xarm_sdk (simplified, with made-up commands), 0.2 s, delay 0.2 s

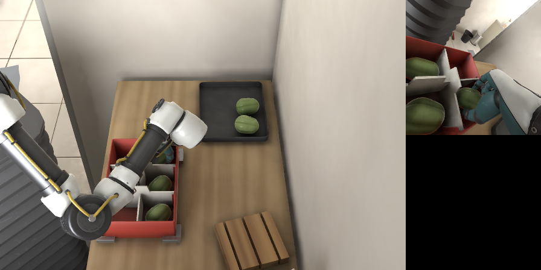R 364 -289 68, 9 9 -99, -4 100 8, 30, tips 15 15 124, 15 75 126, 6 45 63, -10 42 56, -22 42 51. Base. Camera -179 -1008 1140, 47 47 -74, 71 -71 0
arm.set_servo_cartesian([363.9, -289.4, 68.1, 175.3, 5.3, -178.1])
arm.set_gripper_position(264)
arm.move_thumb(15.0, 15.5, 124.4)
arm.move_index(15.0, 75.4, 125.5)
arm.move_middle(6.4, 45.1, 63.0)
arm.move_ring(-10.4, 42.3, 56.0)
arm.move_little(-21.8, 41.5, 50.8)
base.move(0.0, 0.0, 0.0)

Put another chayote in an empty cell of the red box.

arm.set_servo_cartesian([363.6, -289.8, 42.9, 175.4, 5.4, -178.1])
arm.set_gripper_position(131)
arm.move_thumb(15.4, 29.4, 122.6)
arm.move_index(16.3, 62.1, 123.4)
arm.move_middle(6.5, 44.4, 62.6)
arm.move_ring(-10.6, 42.6, 55.8)
arm.move_little(-21.2, 41.1, 51.0)
base.move(0.0, 0.1, 0.0)
